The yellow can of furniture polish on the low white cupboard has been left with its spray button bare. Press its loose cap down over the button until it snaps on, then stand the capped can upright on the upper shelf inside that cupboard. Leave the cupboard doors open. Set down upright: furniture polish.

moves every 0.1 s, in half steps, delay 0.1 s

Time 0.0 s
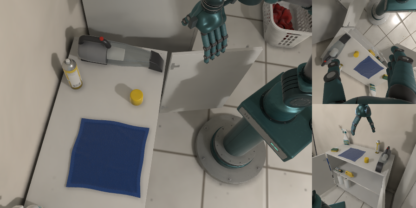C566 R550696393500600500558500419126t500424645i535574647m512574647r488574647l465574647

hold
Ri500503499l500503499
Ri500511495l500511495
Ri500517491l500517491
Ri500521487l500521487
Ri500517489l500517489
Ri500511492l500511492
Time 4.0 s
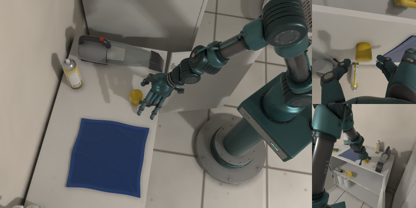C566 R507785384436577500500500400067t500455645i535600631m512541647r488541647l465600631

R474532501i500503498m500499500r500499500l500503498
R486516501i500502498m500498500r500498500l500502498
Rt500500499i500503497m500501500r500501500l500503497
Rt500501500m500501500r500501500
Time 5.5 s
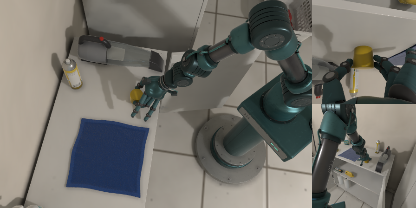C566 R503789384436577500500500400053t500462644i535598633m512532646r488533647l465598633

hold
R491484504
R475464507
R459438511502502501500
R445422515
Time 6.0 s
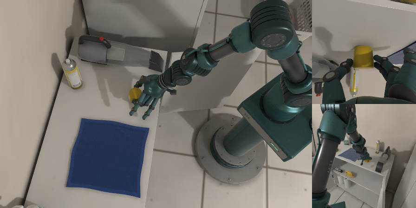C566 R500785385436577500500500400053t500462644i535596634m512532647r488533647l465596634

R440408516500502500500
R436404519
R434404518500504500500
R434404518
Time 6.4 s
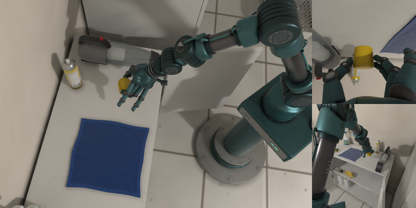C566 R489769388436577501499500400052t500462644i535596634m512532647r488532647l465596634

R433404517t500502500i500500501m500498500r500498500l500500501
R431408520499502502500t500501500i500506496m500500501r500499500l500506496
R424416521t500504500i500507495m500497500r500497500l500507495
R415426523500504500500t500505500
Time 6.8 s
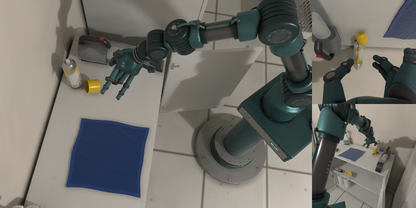C566 R474747392436577502496500400049t500464644i535599632m512531647r488530647l465599632

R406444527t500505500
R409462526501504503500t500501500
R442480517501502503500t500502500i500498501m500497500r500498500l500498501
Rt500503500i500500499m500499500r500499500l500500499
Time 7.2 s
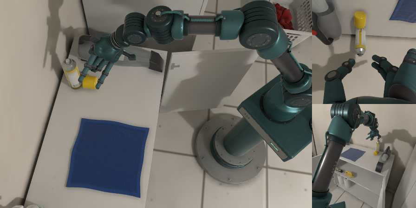C566 R456736397436577504494500400043t500467645i535602629m512528647r488528647l465602629

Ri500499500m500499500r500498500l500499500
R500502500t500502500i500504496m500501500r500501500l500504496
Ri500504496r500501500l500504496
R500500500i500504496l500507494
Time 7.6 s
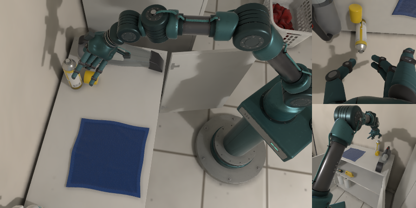C566 R455736397436577504494500400040t500469645i535598633m512527647r488527647l465598633

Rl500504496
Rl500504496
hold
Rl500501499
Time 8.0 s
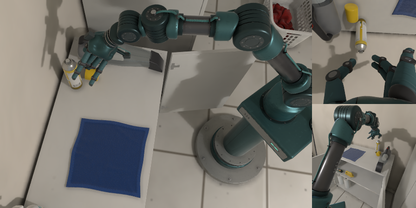C566 R455736397436577504494500400041t500469645i535597634m512528647r488528647l465602630

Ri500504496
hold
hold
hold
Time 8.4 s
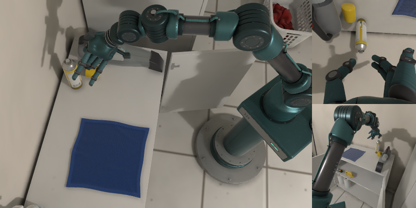C566 R455736397436577504494500400041t500469645i535597634m512528647r488528647l465603629

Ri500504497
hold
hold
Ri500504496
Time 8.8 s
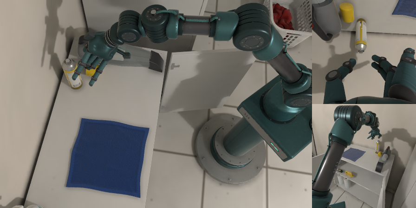C566 R455736397436577504494500400041t500469645i535599632m512528647r488528647l465603629

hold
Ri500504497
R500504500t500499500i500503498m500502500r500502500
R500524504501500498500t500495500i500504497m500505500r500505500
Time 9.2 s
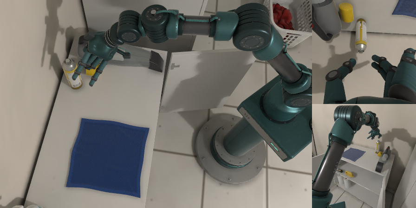C566 R455736397436577504494500400041t500469645i535601631m512528647r488528647l465603629

R500546507504502498500t500492500i500501499m500509500r500509500
R499566509505502499500t500489500m500511500r500511500
R499572509505502499500t500487500m500512500r500512500
R499576513506502497500t500486500m500512500r500512500
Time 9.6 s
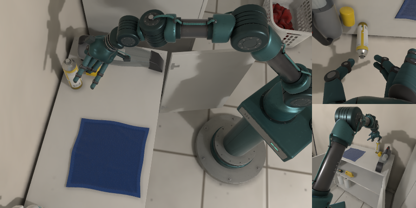C566 R455746399437577506493503400057t500462645i535602629m512537647r488537647l465603629

R500576512506502497500t500486500m500512500r500512500
R498578511508502498500t500487500m500510500r500510500
R498574511507502500500r500507500
R498576511505504499500
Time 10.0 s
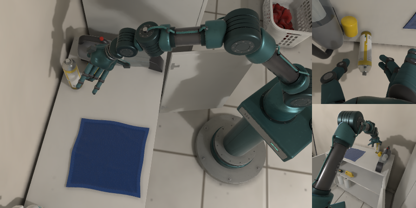C566 R455759401438578510492507401081t500450645i535602629m512549647r488549647l465603629

R500572512505504499500
R499564509505502499500
R500548507505500499500
R501528503
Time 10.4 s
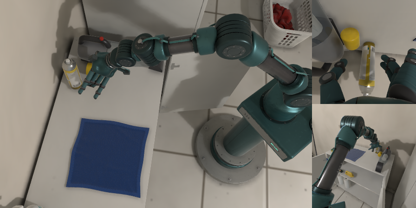C566 R455774403439578515490511401089t500445645i535602629m512552647r488553647l465603629

hold
hold
hold
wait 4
R499516502
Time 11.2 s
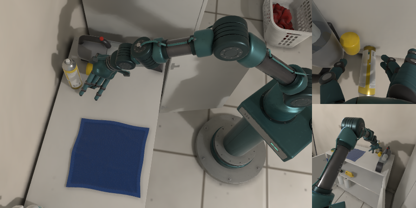C566 R455778404439578516490512401090t500445645i535602629m512552647r488553647l465603629

R501530503
R502534501
R501524498
R498516487
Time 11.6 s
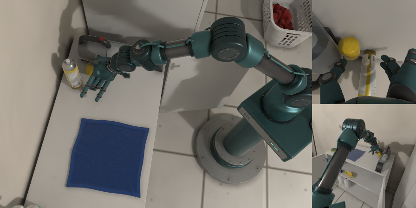C566 R455783404439578516490512401090t500445645i535602629m512552647r488553647l465603629

R495508472
R492502449
R491500435
R488498429503502499500t500501500
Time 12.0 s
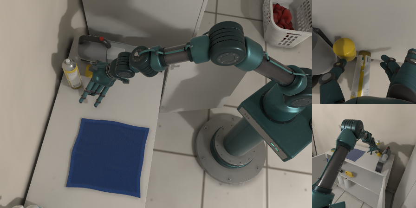C566 R454784397439578516490513401091t500443645i535602629m512552647r488553647l465602629

R489494436508502498500t500502500
R491490451510500499500
R495490472507500500500
R500496488504500500500
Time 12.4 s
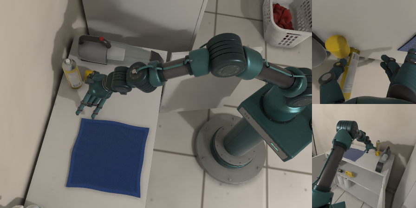C566 R452782385440577521490518402090t500445644i535602629m512552647r488553647l465602629

hold
hold
hold
hold
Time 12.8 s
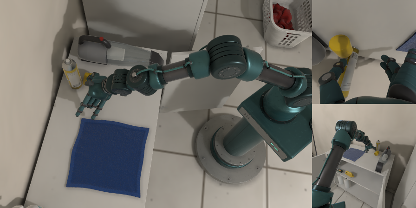C566 R452782385440577521490519402090t500445644i535602629m512552647r488553647l465602629

hold
hold
hold
hold
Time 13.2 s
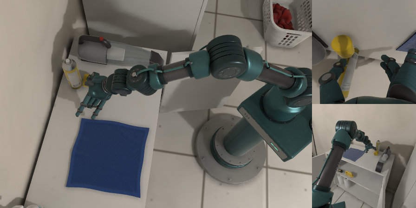C566 R452782385440577521490519402090t500445644i535602629m512552647r488553647l465602629

hold
hold
R502498520496500500500
R504500537490500501500
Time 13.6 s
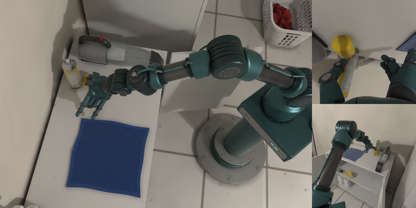C566 R452782385440577521490519402090t500445644i535602629m512552647r488553647l465602629

R506506538490500501500
R503516518491500499500
R499512495
R494508474497500501500
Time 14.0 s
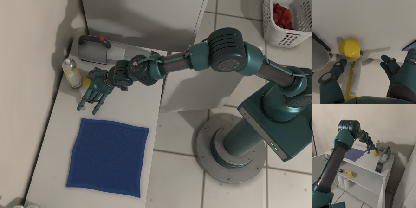C566 R452784390440578516489512401090t500445644i535602629m512552647r488553647l465602629

R493502448
R491500435
R490492430t500501500
R491480439
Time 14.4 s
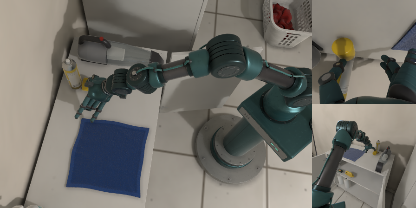C566 R451783378440578516490512401091t500444644i535602629m512552647r488553647l465602629

R494462462
R498452483
R500464496
hold
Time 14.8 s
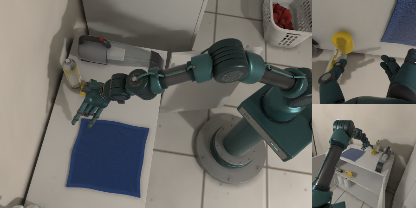C566 R450775373439578516490512401090t500444644i535602629m512552647r488553647l465602629

R500502500
hold
hold
hold
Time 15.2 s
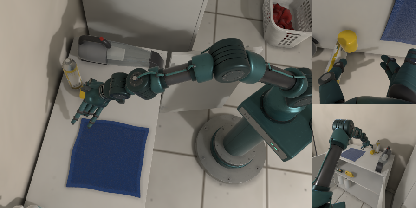C566 R450775373440578516490512401090t500444644i535602629m512552647r488553647l465602629

hold
hold
hold
hold
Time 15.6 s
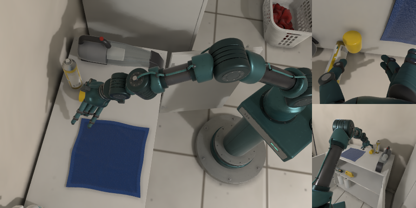C566 R450775373440578516490512401090t500444644i535602629m512552647r488553647l465602629

hold
hold
hold
hold
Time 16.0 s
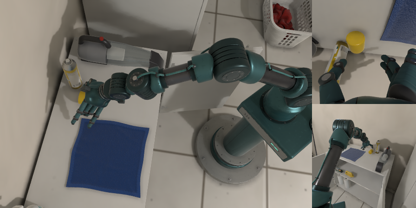C566 R450775373440578516490512401090t500444644i535602629m512552647r488553647l465602629

hold
hold
hold
hold
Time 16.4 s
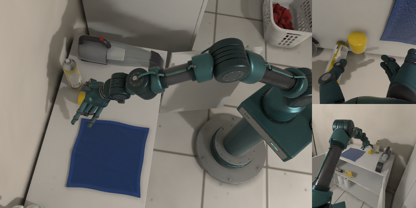C566 R450775373440578516490512401090t500444644i535602629m512552647r488553647l465602629

hold
R506492501489514503500t500502500m500498500r500498500
R512484503478528506500t500505500m500495500r500496500
R520472502464544510500t500505500r500496500
